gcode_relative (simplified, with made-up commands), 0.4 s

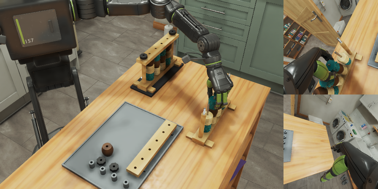R 580 -179 341, 0 0 -100, 100 0 0, 96, tips 15 -12 123, 21 106 124, 4 106 125, -13 107 122, -28 104 102. L 578 567 135, 1 3 -100, -100 -4 -1, 35, tips 15 -19 124, 23 -70 125, 7 -69 125, -10 -43 56, -22 -41 51. Base. Camera 1302 27 938, -71 24 -66, 34 94 -2

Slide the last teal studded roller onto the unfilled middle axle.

T2 G91 G1 X-0.3 Y-0.2 Z-2.1 A0.2 B-0.1 C0.2 S20.2
T2 M100 (thumb) 0.0 2.8 0.5
T2 M100 (index) 0.4 -1.8 0.8
T2 M100 (middle) 0.1 -1.3 -0.2
